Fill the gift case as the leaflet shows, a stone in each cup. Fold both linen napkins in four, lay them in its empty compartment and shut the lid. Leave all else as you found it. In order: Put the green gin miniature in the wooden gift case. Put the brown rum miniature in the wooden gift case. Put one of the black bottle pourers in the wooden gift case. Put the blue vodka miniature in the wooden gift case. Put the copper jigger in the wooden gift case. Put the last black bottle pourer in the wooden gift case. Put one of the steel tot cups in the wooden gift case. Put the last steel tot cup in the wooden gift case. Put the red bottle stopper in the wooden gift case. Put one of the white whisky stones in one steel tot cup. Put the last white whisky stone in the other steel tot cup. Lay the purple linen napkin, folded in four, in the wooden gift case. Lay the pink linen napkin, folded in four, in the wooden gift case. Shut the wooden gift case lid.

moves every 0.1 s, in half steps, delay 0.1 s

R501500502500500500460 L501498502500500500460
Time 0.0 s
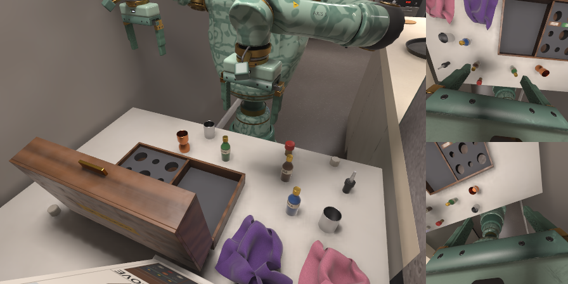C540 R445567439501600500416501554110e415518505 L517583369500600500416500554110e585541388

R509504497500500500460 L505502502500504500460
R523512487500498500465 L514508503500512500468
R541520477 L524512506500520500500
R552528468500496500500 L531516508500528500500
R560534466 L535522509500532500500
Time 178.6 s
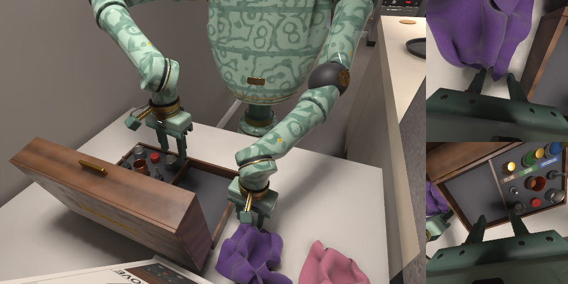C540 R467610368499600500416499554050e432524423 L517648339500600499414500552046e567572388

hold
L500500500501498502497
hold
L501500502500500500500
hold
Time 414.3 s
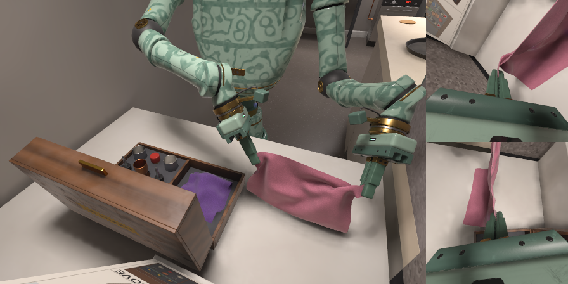C540 R519609354543581460474469409002e450553431 L573609327464571439495563577002e592595429

R487520477 L488522479e489494487
R489522476 L489522476e491494486
R489522476 L490522478
R489522476 L488522479
R490518478 L489518481
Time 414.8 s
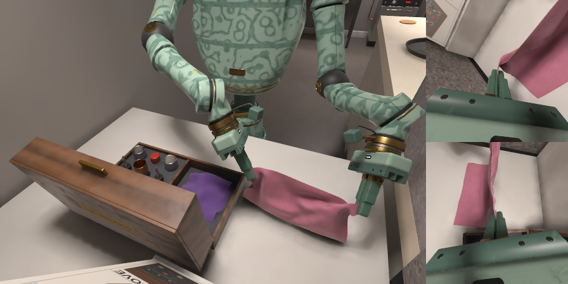C540 R515615347543581460474469409002e456555431 L570615321464571439495563577002e589594425

R491514482 L492516484
R493510488 L496510489
R497508492 L495508493
R497504497 L497504497
hold
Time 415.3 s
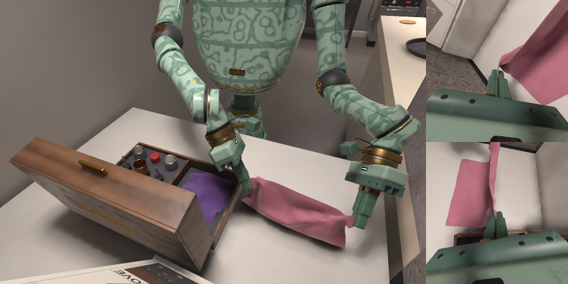C540 R514619344543581460474469409002e463555430 L568619317464571439494563577002e587592422

hold
hold
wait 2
R505502507499500498500 L502500506
R507504514 L506502511
R507506521 L508506516500502500500
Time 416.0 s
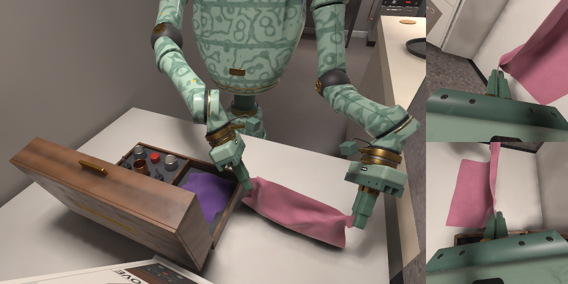C540 R514619344543581460474469409002e463556430 L568620318464571439494564577002e587592422

R509506524 L509508520
R512508528 L509508520
R512510528 L509508520
R512510528 L509508520
R510512526 L507510521
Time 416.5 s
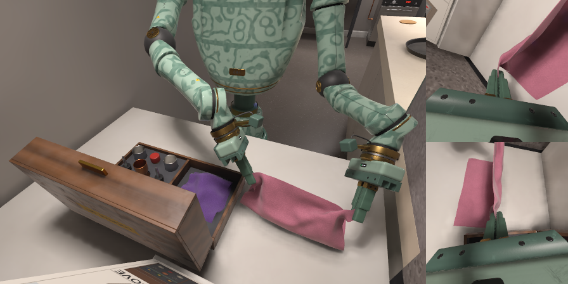C540 R517621351543580459473468409002e457559432 L571622323463571439495564577002e590595427

R508516523 L507516519
R507520519499498498500 L505522515e497508516
R509522518 L505522513
R509524518500500500500 L505522515
R509524518 L508522516
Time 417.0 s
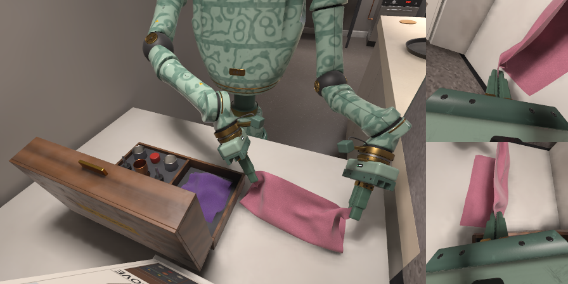C540 R519627356544580459474468409002e454563435 L572627327463571440495563577002e590597432

R509522518 L508522516
R507520519 L506522517
R507520519 L506520517
R507522521 L506520517
R507520521e498506505 L509520518
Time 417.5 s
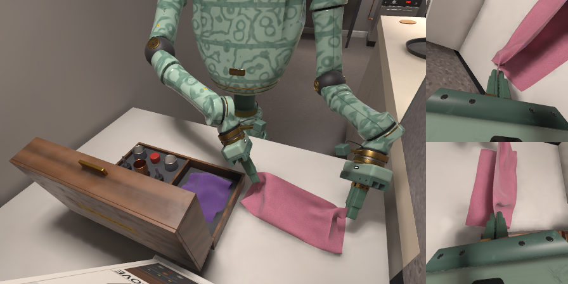C540 R522633361544580460474468409002e455566437 L574633332463571440495563577002e592599436

R509518520 L509520518
R510518522 L509518520
R511518524 L509518520
R508516523 L509518520
R509514518 L509516518
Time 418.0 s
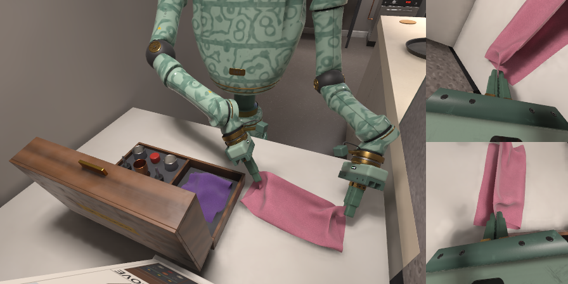C540 R525638367544580459474468409002e454569439 L577639337463571440495564577002e594600442

R508514516 L505514515
R507510514 L504510511e495504510
R503506509 L503508509
hold
R501500502 L501500502
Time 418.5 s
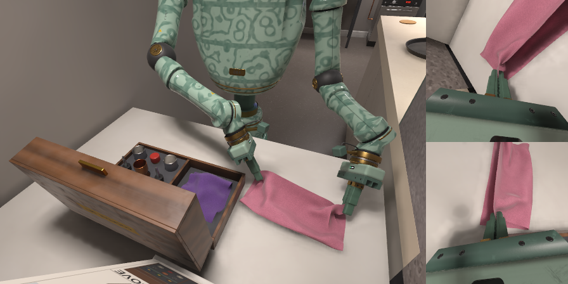C540 R526641371544580459474468409002e454572441 L578642340463571440495564577002e594601445

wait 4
R502502506 L501502504
R504504511 L505506509
R503504514 L506506511500498500500
R503504514 L505504509
L502502506
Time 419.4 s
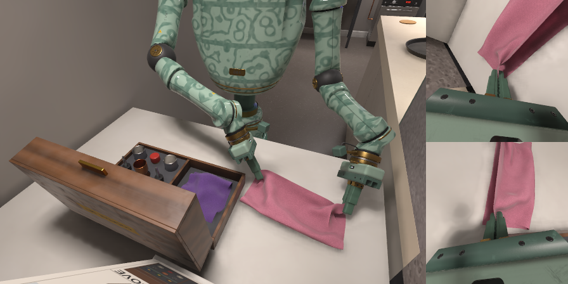C540 R527642373544580459474468409002e454573441 L579643341463571439495563577002e594601447

R501500502
L500500500
hold
R499498503500500500516 L500498500500500500516
hold
R500500500
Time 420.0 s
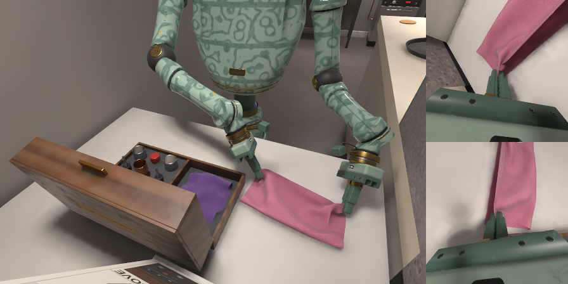C540 R527642374544580460474468409014e454573442 L579643342464571439495563577005e594601447

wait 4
L501500502
hold
hold
hold
R498494507501500502500 L501494504
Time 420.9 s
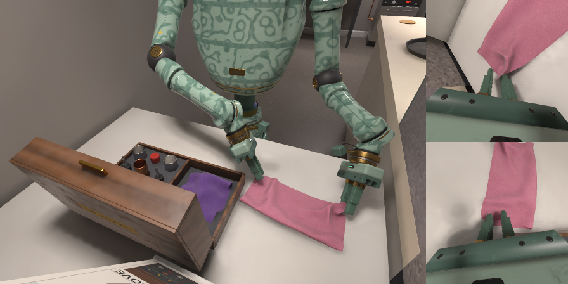C540 R527642373544580460474468409018e454573442 L579643342464571439495563577018e594601447

R496488512 L505490509
R495482517 L509486514
R495478521 L511482517498500501500
R496476518 L511478517
R497474516 L509474518
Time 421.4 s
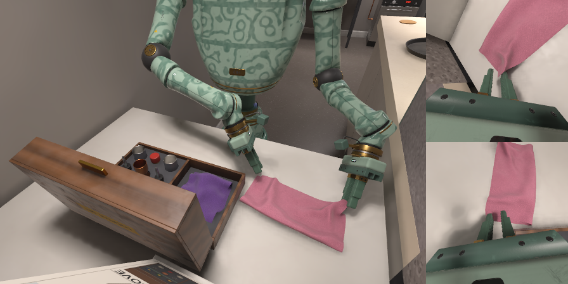C540 R526638377543581460474468409018e450572442 L581640345464570439494564577018e596601450

R499474515503500501500 L507474519
R499474515 L505476519e502502516
R501476515 L504478518
R500478513 L503482514
R499484509 L503486509
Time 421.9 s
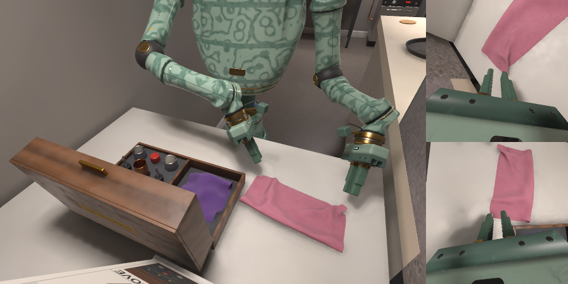C540 R526631381543581460474469409018e445570442 L583633350464570439494564577018e598602455

R500490506e492490496 L503490508
R501494504 L501494504
hold
hold
hold
Le517496500
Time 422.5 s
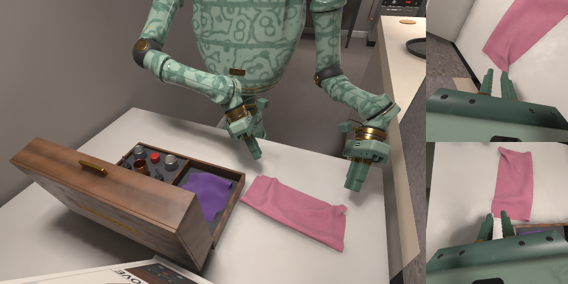C540 R526629382543581460474469409018e443568442 L583632351463570439494564577018e599602456

L500498500e549486501
Le572478499
Le578472497
Le576468494
Le572462489
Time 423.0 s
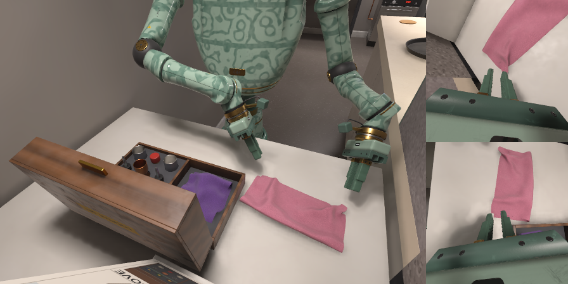C540 R526629382543581460474469408018e443569442 L583632351464570439494564577018e612597456

Le554468489
hold
hold
R498498501500500500528 L498498501500500500528
R497496497503496501500 L495498504505496502500
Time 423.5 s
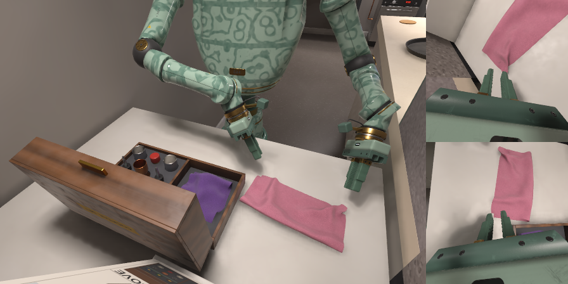C540 R526629382543581460474469408018e444568442 L583632351463570439494564577018e623592454

R496494495506492504500 L491496505511494507500
R495492493506486506500 L486496507516490509500
R494488489509482507500 L480496509519488512500
R492488490512482509500 L478496510520488514500
R490488491512482509500 L478494510522486513500
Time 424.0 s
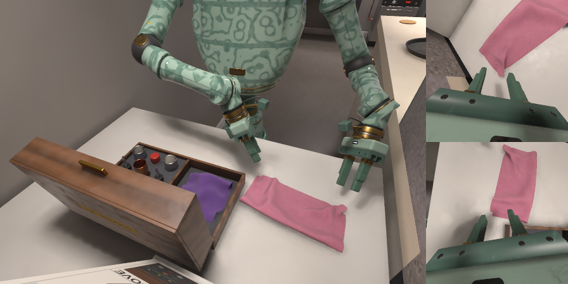C540 R525627380543585469484473405046e445564438 L580631353463574444484554583046e621592452

R492486490510482509500 L477494513522486513500
R491486488510482509500 L477496513522486513500
R492488490512482509500 L478494510522488513500
R490488491512482509500 L479494512521488512500
R492486490510482509500 L479494512519486512500
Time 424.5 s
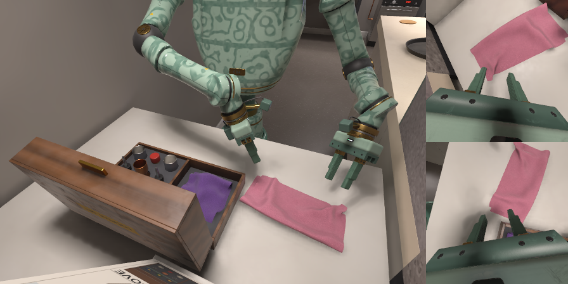C540 R523624377540590485503483402046e450556433 L574630355460580455467534588046e619593448

R492486490510482509500 L479494512520486514500
R491486488510482509500 L478494510522488513500e488504485
R491486488510484509500 L478494510521488512500
R492488490510486509500 L480494509519488512500
R494490494509486507500 L482494509515490512500
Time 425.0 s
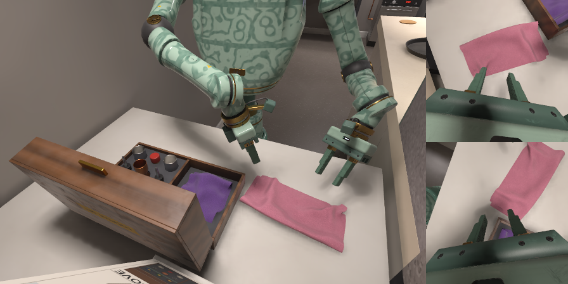C540 R520621374534594501520493402046e459550429 L569629358456583465453512588046e616593445

R494490496506490504500 L488496507511492507500
R497492497503492503500 L491498505508496504500
L495498504505498502500
R500498500
hold
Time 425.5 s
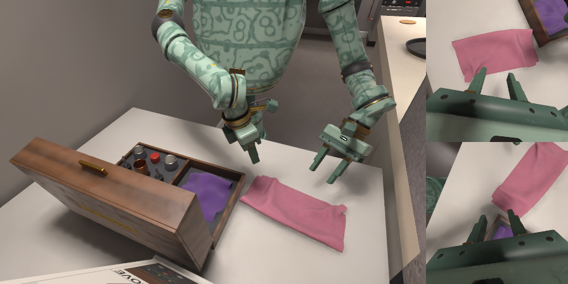C540 R519619373530595509529500404046e466547427 L566628360453583470447500585046e616593443

hold
R498500501
R496500501 L496498499 B500500501
R492500503500502500500 L492498501500502500500 B501501503
R487500505 L488500502 B501502505
R485500505500502500500 L484500502500502500500 B501503507
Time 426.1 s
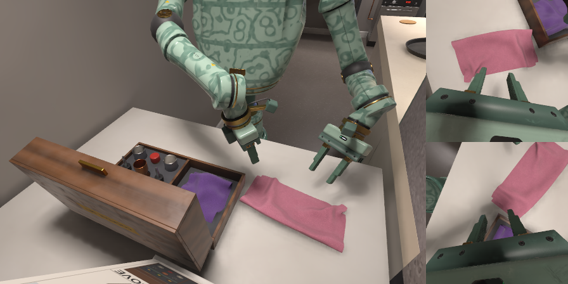C540 R519619373530595509529499404046e465547427 L565628360453583471447500585046e616593443

R479500507500504500500 L477498502500504500500 B502504509
R476498509500504500500 L474498503500506500500 B502505511
R470500511500506500500 L469500503500506500500 B503506513
R467500514500506500500 L465500502500506500500e476508494 B503506514
R464500513502506499500 L461500503500506500500 B503506516
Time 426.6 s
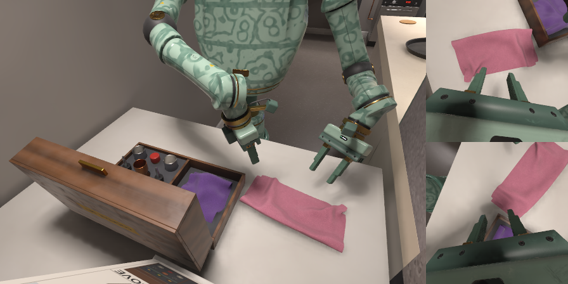C540 R519619373530595508529499404046e460547423 L566628360453583471447500585046e617594442

R459498515502506499500 L457498505500506500500 B504507518
R457498517500508500500 L453498504498508501500 B504508519
R457500516500508500500 L452500502500508500500 B504509520
R454500519502508499500 L451498505500508500500 B504509521
R450500520502508499500 L447496506501508502500 B505509522
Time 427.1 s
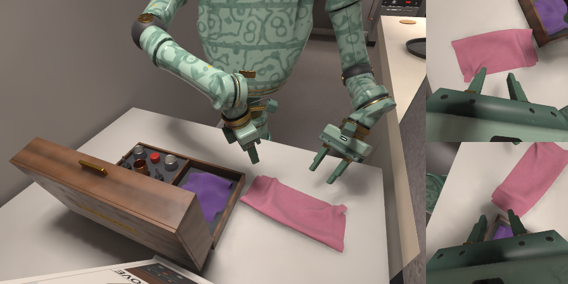C540 R519619373530595508529499404046e454547418 L566628360453583471447500585046e617596442

R447500519500508500500 L443498506500508500500e468508488 B505510523
R447500519501508502500 L442498504500510500500e466508487 B505510523
R448500521503508501500 L443498506500510500500e468506488 B505510524
R448500521502510499500 L444498505500508500500 B504510524
R445500520500510500500 L443500506500508500500 B504510524
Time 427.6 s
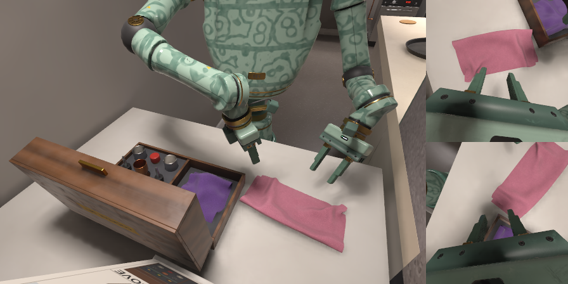C540 R519619373530595509530500404046e449547412 L566628360453583471447500585046e617597442

R447500519500508500500 L443498506498510501500 B505510524
R449500518502508499500 L444498505498510501500 B505510523
R449500518502508499500 L446500504500508500500 B505510522
R450500520500508500500 L446498504500508500500 B505510522
R454500519500508500500 L449498506500508500500e466502489 B504509521
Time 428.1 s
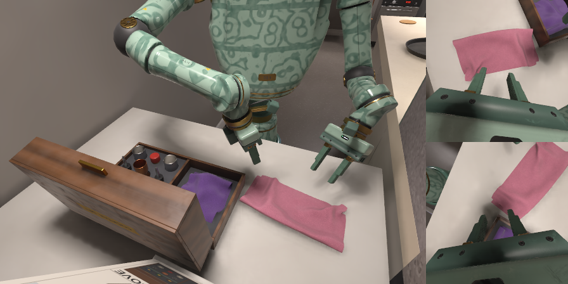C540 R520619373530595509530499405046e446546407 L567628360453583470446500584046e618598442

R457500516500508500500 L451498505500508500500 B504508520
R457498516500508500500 L455498504500508500500 B504508519
R460500514503506501500 L458498502500508500500 B504508518
R466500512503506501500 L461498503500506500500 B503507516
R471500513500506500500 L465498504500504500500 B503506515
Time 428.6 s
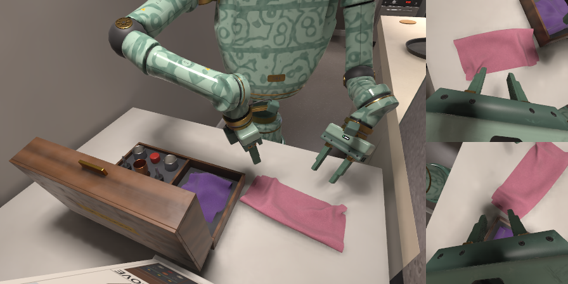C540 R520619373530595509530499405046e445545404 L567628360453583470446500584046e618598442

R471498513 L470498505500504500500 B503505513
R473500508500504500500 L473500501500504500500 B502504511
R481500505 L479500501500504500500 B502504509
R485498505500502500500 L484498504 B501503507
R491498505500502500500 L490498502500502500500 B501502505
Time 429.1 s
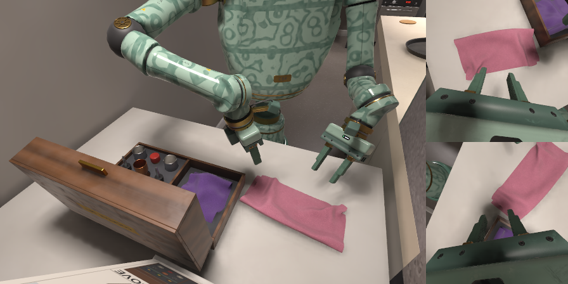C540 R521619373530595509530499405046e445545402 L567628360453583470446500584046e619598442

R493500505 L492498501
hold
hold
L501500502
hold
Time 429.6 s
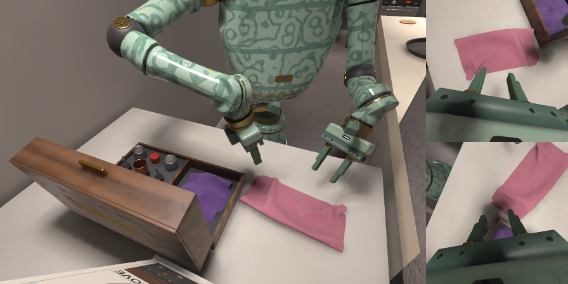C540 R520619373530595509530499405046e445545402 L567628360453583470446500584046e619597442

hold
R504500494497496503500 L498500501500498500500
R508502487495492508500 L494502502500494500500
R513504478494486513500 L492504503502490499500
R516504473491482516500 L491504503502488499500
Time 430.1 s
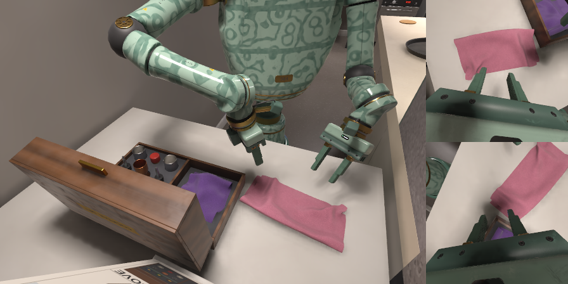C540 R521620371527596508533499406046e447544400 L567628360454583469444500583046e618598442

R517504470491482516500 L490506502501488497500
R517504470491482516500 L490506502501488497500
R515506471489482517500 L489504504502488499500
R517504470489482517500 L489504504500488500500
R517504470489482517500 L491506503499488498500
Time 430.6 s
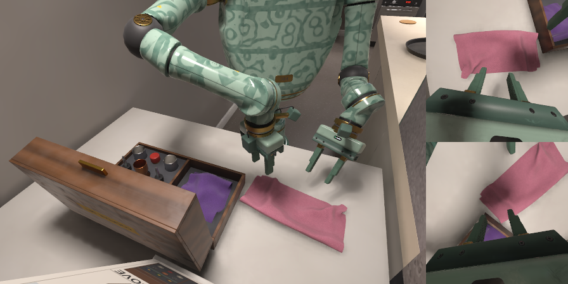C540 R526621363511599504549498413046e459542392 L564630361459584466435499576046e614599444

R516504469489482517500 L491506503501486497500
R517504470491482516500 L491504503502486499500
R516506469489482517500 L491504503502488499500
R517512470488482515500 L489504504502488499500
R518518468488480513500 L489506504501488497500
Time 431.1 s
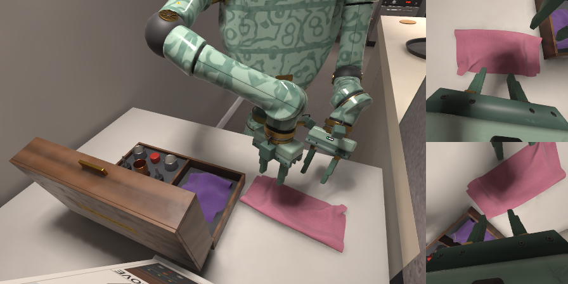C540 R530623355496600496564499423046e473539387 L561631362464585462426499568046e610600447

R518524468489480510500 L491506503501488497500
R518528468489480510500 L490504502502488499500
R518532468486480509500 L490504502500488500500
R518532468486478509500 L491506503499488498500
R516528473488480509500 L491506505502488499500
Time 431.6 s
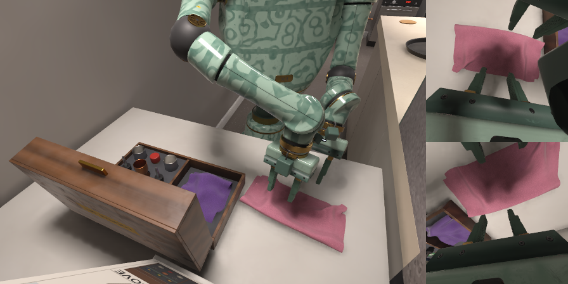C540 R535630346487598484577500437046e486543385 L558633362470586459419500559046e606600448

R513522478489484506500 L491504503502490499500
R510518481492488503500 L494502502
R508512487494492502500 L496500501500496500500e503500497
R506506494496496501500 L498500501e507500495
hold
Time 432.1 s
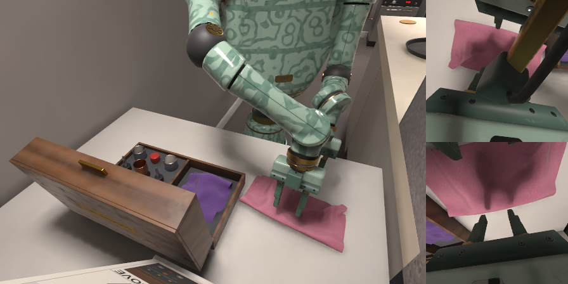C540 R538636340485595474586500448046e494547386 L556634363474587457415500552046e603600449

hold
hold
R500510500
R499520498
R501526497
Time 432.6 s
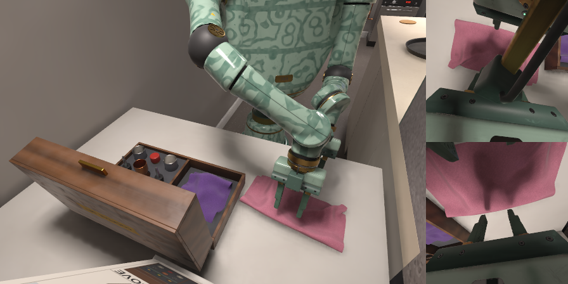C540 R538638340484595473586500448046e494548386 L556634363474586457415500552046e604600449

R501524497
R499514498
R500502500500500500500
hold
hold
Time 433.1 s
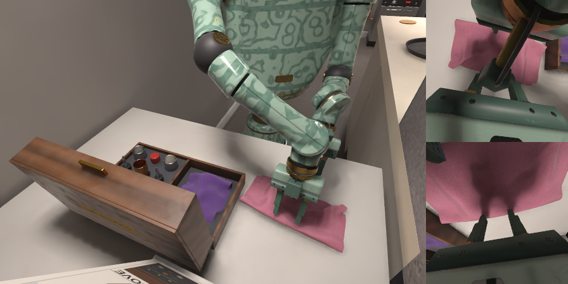C540 R538642339484595474586500448046e496551388 L556634363474586457415500552046e604600449

R500500500
hold
R500502500
R500506500
R501510502
R501510502
R500510500
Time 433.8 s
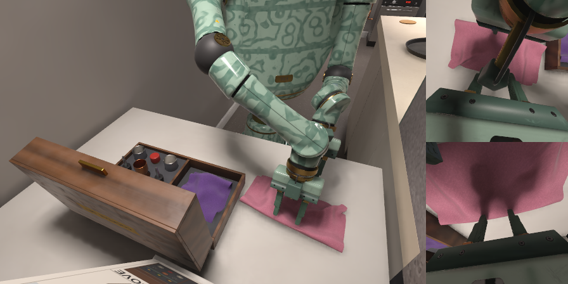C540 R538644339484595474586500448046e497552388 L556634363474586457415500552046e604600449

R500510500
R500510500
R500510500
R500510500
R500510500
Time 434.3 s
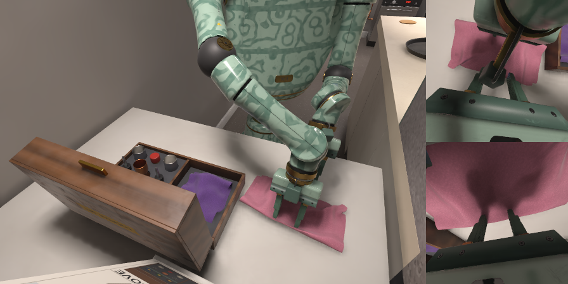C540 R538647339484595474586500448046e499555389 L556634363474586457415500552046e604600449

R501510502
R500500500
R501500502
R500500500
hold
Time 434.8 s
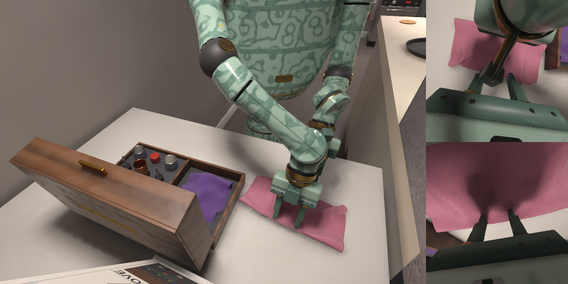C540 R538648339484595474586500448046e499555390 L556634363474586457415500552046e604600449

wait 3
R501500502
R501502502
R501504502
hold
R499504498
R497504497
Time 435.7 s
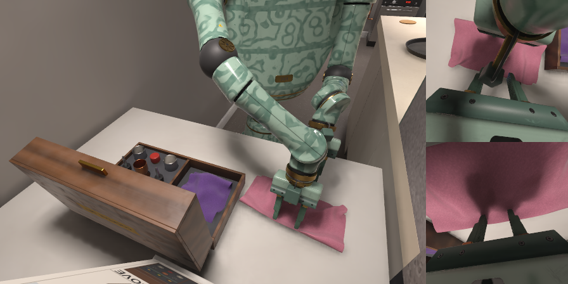C540 R538648339484595474586500448046e499555390 L556634363474586457415500552046e604600449

R495504493
R495504491
R495504491
R493504492
R493504492
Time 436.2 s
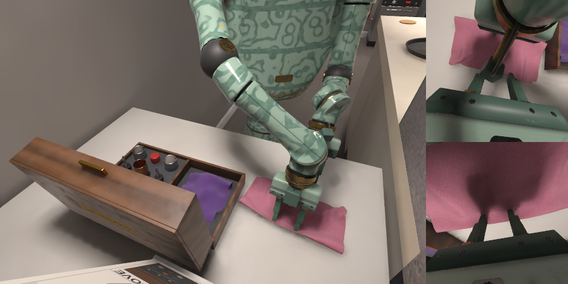C540 R538648337484595474586500448046e500556390 L556634363474586457415500552046e604600449

R495504491
R495504491
R495504491500500500494
R495504493
R497504497
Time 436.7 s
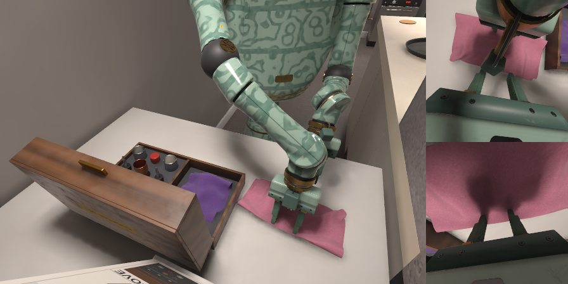C540 R536648335484595474586500448044e500556390 L556634363474586457415500552046e604600449

hold
R497504499498500501495
hold
R497504499499500498497
hold
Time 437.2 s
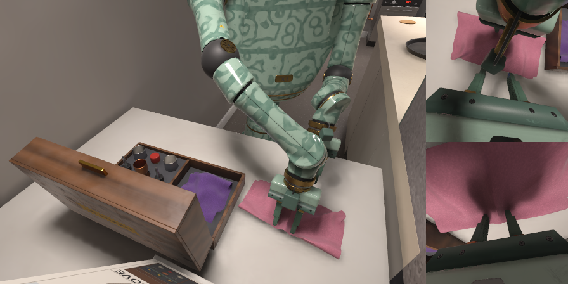C540 R536648335484595474586500448035e500556390 L556634363474586457415500552046e604600449

R497504499500500500496
hold
R500504500500500500495
hold
R500504500500500500497
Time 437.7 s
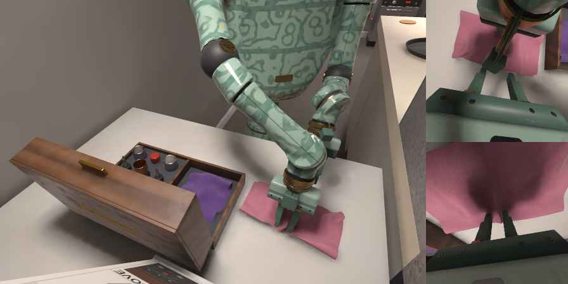C540 R536648335484595474586500448024e500556390 L556634363474586457415500552046e604600449

hold
R500504500500500500497
hold
R498504501500500500497
hold
